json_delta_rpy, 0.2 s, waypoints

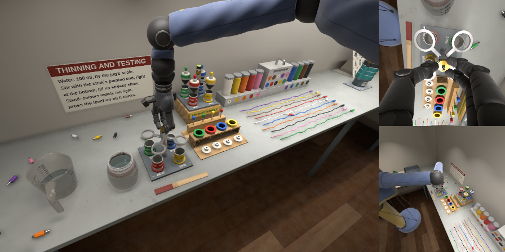R 760 -319 191, 1 0 -100, 98 -21 1, 15, tips 0 -18 175, 15 19 177, -15 18 177. Base. Camera 280 45 695, 53 -57 -63, -69 -72 7

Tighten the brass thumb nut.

{"arm": {"position": {"x": -0.2, "y": 1.3, "z": 1.3}, "rotation": {"roll": 0.1, "pitch": 0.0, "yaw": 0.8}, "grip": 0.01, "thumb": {"thumb_x": 0.0, "thumb_y": 1.0, "thumb_z": 0.0}, "index": {"index_x": 0.0, "index_y": -1.0, "index_z": 0.0}, "middle": {"middle_x": 0.0, "middle_y": -1.0, "middle_z": 0.0}}, "base": {"forward": -0.2, "left": 0.6, "turn_left": 0.0}}
